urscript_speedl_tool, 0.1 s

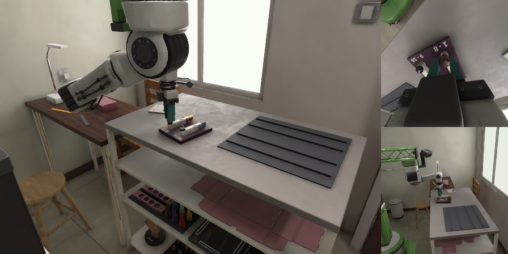R -91 402 926, 0 100 0, -42 0 91, 27. Base. Camera 1321, -1 44 90, 100 1 0

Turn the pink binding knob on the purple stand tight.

speedl(in_tool([0.000, 0.000, 0.000, -0.02, 0.04, 1.08]), a=5)
rq_move(191)
set_base([0.000, 0.000, 0.00])
